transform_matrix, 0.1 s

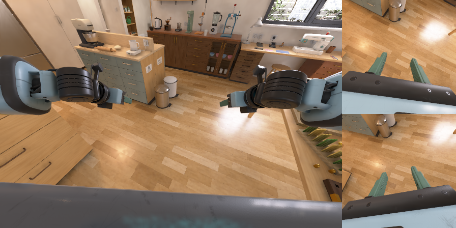R 490 -223 363, 66 10 -75, 14 -99 -1, 60. L 490 237 362, 67 -9 -74, -13 -99 0, 60. Base. Head 3 45. Camera 111 5 671, 70 4 -71, 5 -100 0
right matrix: 0.739 0.141 0.659 0.490 0.101 -0.990 0.099 -0.223 0.666 -0.006 -0.746 0.363; gripper: 0.060
left matrix: 0.735 -0.129 0.666 0.490 -0.095 -0.992 -0.087 0.237 0.672 0.000 -0.741 0.362; gripper: 0.060
base: 0.000 0.000 0.000
head: 0.051 0.791

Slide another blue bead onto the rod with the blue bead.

right matrix: 0.740 0.141 0.658 0.491 0.101 -0.990 0.099 -0.224 0.665 -0.007 -0.747 0.363
left matrix: 0.735 -0.129 0.665 0.491 -0.096 -0.992 -0.086 0.236 0.671 0.000 -0.742 0.361
base: 0.040 -0.019 -0.051
head: 0.052 0.788
